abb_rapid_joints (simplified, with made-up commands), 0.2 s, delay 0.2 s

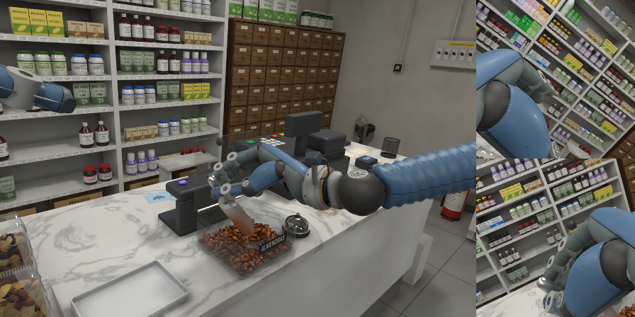R joints 86 64 73 114 -12 43 -19, 809 -299 208, 64 60 -49, 76 -58 29, 14, tips 26 54 198, 42 95 200, 10 93 199, -19 69 90. L joints 135 51 44 128 -4 40 12, 714 101 480, 45 -86 -25, -89 -41 -20, 154, tips 26 17 196, 37 -167 198, 7 -168 200, -22 -169 194. Torso joints 252. Camera 282 133 523, 69 -63 -34, -66 -75 7
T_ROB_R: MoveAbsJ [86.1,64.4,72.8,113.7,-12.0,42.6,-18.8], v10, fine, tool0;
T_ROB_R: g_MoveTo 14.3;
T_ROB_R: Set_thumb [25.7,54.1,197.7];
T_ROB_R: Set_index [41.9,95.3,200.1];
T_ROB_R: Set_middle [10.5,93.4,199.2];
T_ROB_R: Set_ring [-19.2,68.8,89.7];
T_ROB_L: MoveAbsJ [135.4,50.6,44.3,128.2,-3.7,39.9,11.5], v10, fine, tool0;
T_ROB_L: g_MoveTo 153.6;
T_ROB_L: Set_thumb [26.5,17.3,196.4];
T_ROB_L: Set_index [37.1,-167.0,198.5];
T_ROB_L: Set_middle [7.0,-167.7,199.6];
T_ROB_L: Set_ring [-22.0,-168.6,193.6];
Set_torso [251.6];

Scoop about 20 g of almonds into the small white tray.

T_ROB_R: MoveAbsJ [81.2,67.6,76.9,113.5,-19.6,40.0,-5.6], v100, fine, tool0;
T_ROB_R: g_MoveTo 0.0;
T_ROB_R: Set_thumb [28.5,79.7,189.6];
T_ROB_R: Set_index [39.3,79.6,194.9];
T_ROB_R: Set_middle [10.1,81.8,193.2];
T_ROB_R: Set_ring [-19.2,68.8,89.6];
T_ROB_L: MoveAbsJ [135.4,50.6,44.3,128.2,-3.6,39.9,11.5], v10, fine, tool0;
T_ROB_L: Set_thumb [26.4,17.3,196.4];
